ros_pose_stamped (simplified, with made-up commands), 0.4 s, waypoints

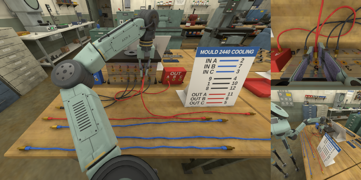R 681 -186 131, 0 0 -100, 24 97 0, 14. Base. Head -14 41. Camera 238 -21 405, 73 -19 -66, -25 -97 0
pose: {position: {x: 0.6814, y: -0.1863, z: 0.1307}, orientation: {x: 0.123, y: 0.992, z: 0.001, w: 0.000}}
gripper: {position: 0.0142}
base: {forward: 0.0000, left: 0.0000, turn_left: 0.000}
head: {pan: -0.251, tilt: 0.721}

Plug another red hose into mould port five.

pose: {position: {x: 0.6882, y: -0.1869, z: 0.1300}, orientation: {x: 0.123, y: 0.992, z: 0.001, w: 0.000}}
gripper: {position: 0.0001}
head: {pan: -0.252, tilt: 0.718}
